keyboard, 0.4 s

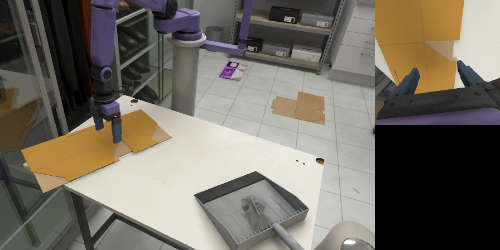R -238 599 781, 0 100 -5, 73 -3 -68, 94. Camera 677, 3 58 82, 100 -5 0

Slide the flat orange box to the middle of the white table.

> a63 f33 w36 i2 e7
